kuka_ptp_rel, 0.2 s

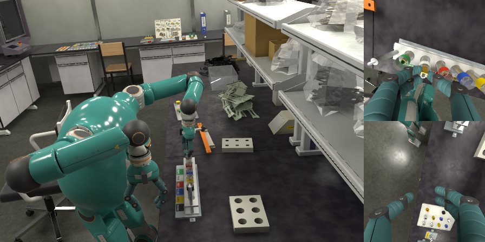R joints 81 104 -49 114 112 -100 3, 359 -398 1101, 0 0 -100, 85 53 0, 42, tips 0 -30 146, 12 29 146, -12 29 147. L joints 90 65 -72 131 -83 86 26, 322 150 949, -8 0 -100, 51 -86 -4, 6, tips 0 12 145, 12 -12 147, -12 -10 146. Torso joints 469. Base. Camera 713 -1073 1702, -29 86 -42, 96 28 -8

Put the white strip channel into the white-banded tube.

R: GRIP(41.9)
L: GRIP(0.0)
